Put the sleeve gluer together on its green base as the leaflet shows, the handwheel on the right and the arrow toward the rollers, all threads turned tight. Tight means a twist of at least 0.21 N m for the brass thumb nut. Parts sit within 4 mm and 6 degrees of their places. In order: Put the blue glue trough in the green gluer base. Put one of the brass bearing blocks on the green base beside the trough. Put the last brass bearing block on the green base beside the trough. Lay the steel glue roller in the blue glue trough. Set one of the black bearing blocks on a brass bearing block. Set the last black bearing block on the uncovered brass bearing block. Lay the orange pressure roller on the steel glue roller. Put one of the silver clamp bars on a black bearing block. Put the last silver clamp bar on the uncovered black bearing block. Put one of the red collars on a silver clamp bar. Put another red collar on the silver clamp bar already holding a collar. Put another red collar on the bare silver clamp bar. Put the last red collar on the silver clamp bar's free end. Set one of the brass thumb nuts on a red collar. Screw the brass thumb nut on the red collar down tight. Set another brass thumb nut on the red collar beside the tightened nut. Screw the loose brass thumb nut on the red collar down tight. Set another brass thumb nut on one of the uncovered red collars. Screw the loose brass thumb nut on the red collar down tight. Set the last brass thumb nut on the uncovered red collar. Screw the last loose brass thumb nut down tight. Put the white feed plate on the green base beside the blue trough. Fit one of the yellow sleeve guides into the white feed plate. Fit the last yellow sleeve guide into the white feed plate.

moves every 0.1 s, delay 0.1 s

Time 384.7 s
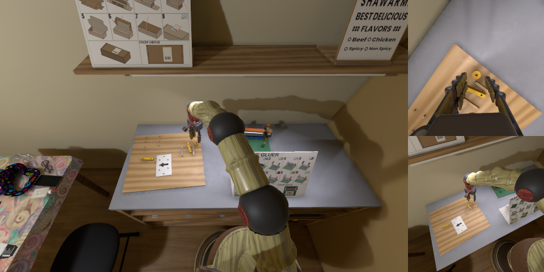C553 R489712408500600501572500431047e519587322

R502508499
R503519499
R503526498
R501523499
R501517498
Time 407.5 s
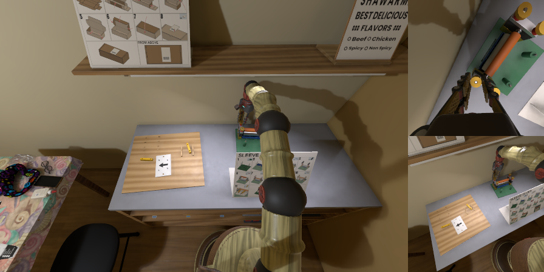C553 R571700436500600500542500409027e560597334

R499499496500556501500
R498499497500555501500
R498499497500555501500
R498499497500556501500
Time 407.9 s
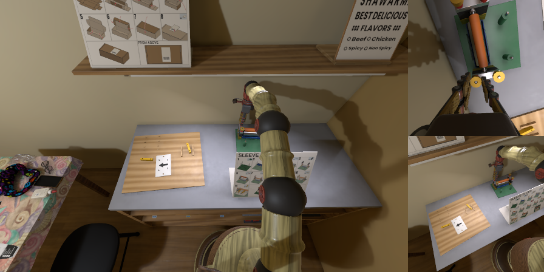C553 R571700436500600500466500406027e560597334

R498499497500552501500
R499499498500534501500
R499499498500514501500
hold
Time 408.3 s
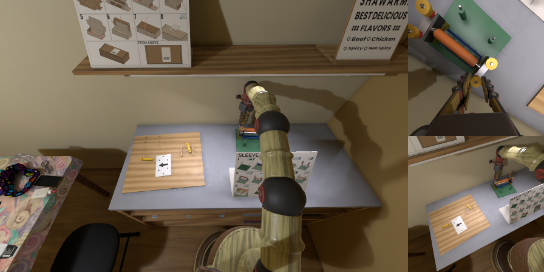C553 R570700436500600499419500441027e560598335

hold
R499499498500499501510
R499499498500499501509
hold
hold
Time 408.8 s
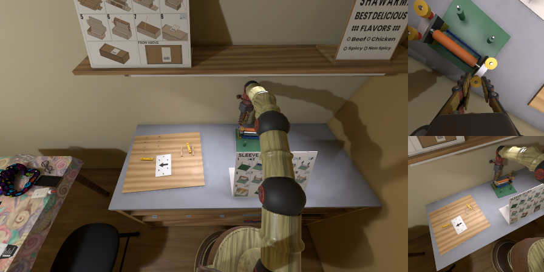C553 R570700436500600499419500442028e560598335

hold
hold
R501497498501497500500
R500497498501479500500
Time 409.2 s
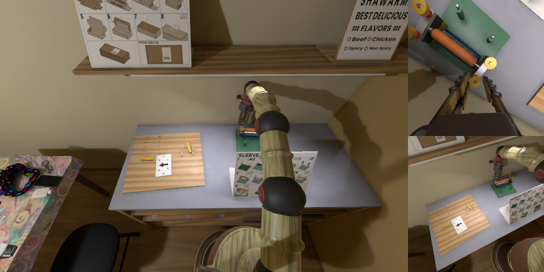C553 R570700436500600499419499441036e561598335

R500498498500458500500
R500498498500446500500
R501499499500444500500
R501498498501444500500
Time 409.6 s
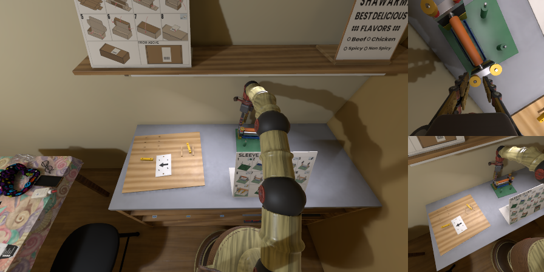C553 R570700436500600499455499411036e560598335

R501498498500445500500
R501497498500445500500
R501498498500444500500
R501498498501444500500
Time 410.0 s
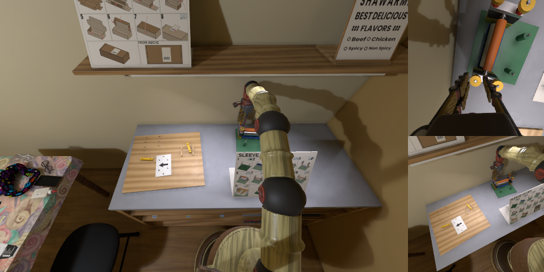C553 R570700436500600499531499405036e561598335

R501498498501444500500
R500498498500444500500
R500498498500444499500
R500498499500445499500
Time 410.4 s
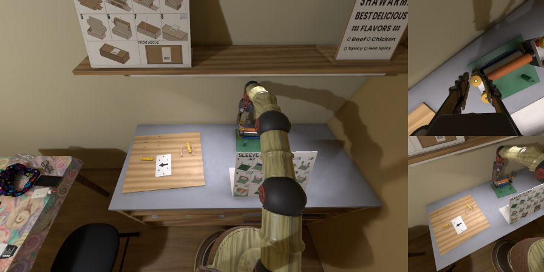C553 R570700436499600499589500455036e561598335

R501498498501445500500
R501498498500444500500
R501498498500444500500
R500498498500444500500
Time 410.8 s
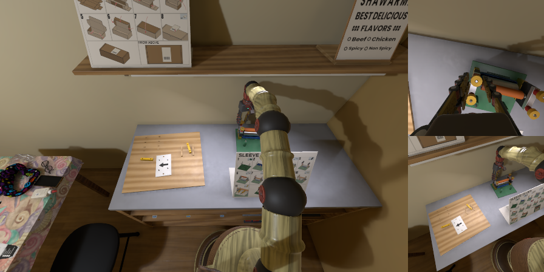C553 R570700436500600499595501531036e561598335

R501499498501445500500
R501498498501445500500
R501498498500444500500
R500498498500444500500
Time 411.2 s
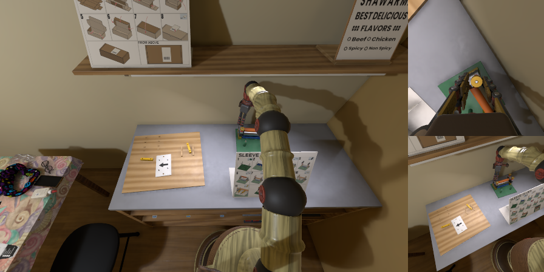C553 R570700436499600500545501589036e561598335

R500498498501444500500
R501498498501444500500
R501497498501448499500
R501498498500466499500
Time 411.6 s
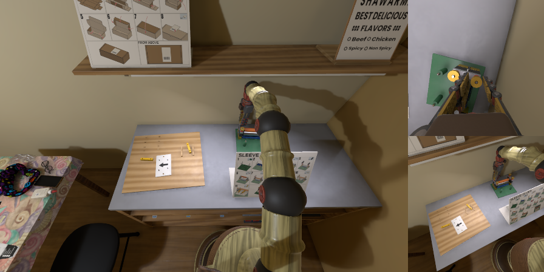C553 R570700436499600499468500595036e561598334

hold
hold
R501498498500500501464
R501498498
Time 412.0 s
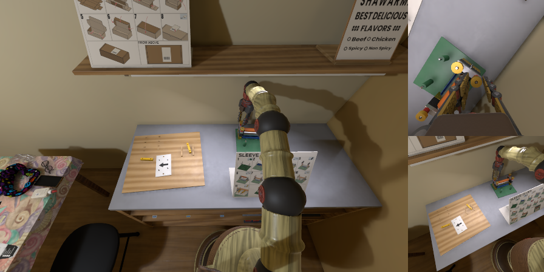C553 R570700436500600499442501581036e560598335

hold
hold
hold
hold
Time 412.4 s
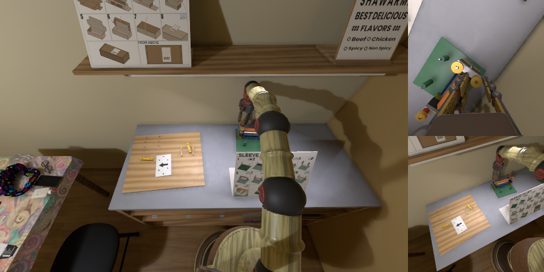C553 R570700436499600499441500581035e561598335

hold
hold
R501498498500504500500
R501498498500522500500
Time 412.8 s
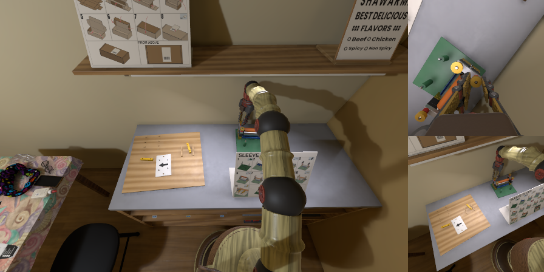C553 R570700436499600499442500581027e561598335

R501498498500542500500
R501498497500553500500
R501498497500555500500
R501498497500556500500
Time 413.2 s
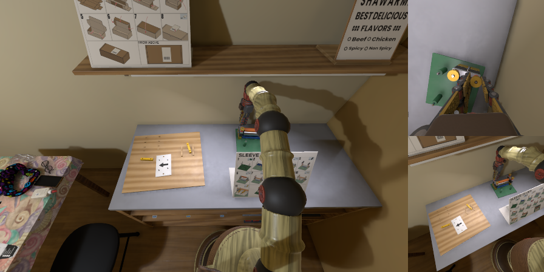C553 R570700436499600500486500599027e561598334

R501498497500556500500
R501498497500556500500
R501498496500556501500
R501498496500556501500
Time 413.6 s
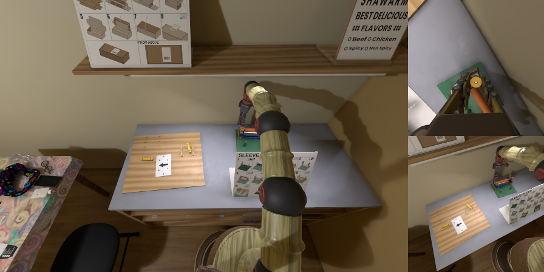C553 R570700436500600500560500580027e561598334

R501498496499556501500
R500498496499556501500
R500498496499556501500
R500498495499556501500
